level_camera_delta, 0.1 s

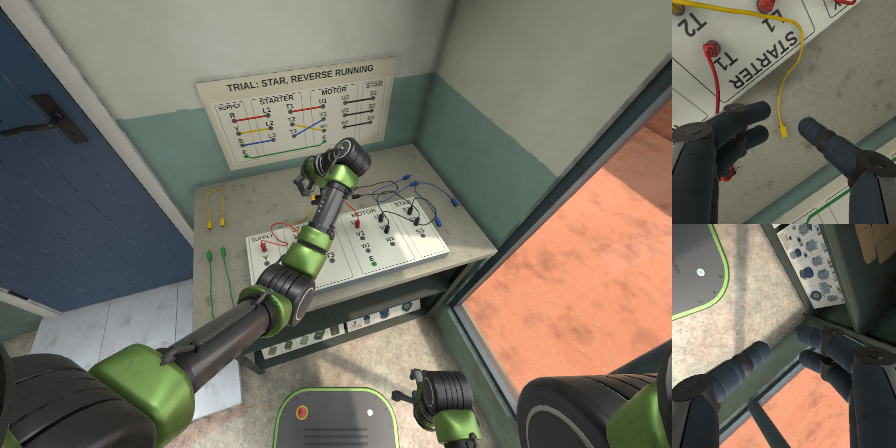R 221 856 88, 6 90 43, 16 -43 89, 24, tips 0 -21 145, 12 20 147, -12 20 146. L -81 608 571, -25 96 15, -89 -29 37, 24, tips 0 21 145, 12 -20 147, -12 -20 146. Base. Head 0 53. Camera 1551, 0 80 60, 100 0 0

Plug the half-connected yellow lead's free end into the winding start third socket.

R500500500500500500501t500500500i500500500m500500500 L468512543527472472501t500499500i500500500m500499500 B500500500
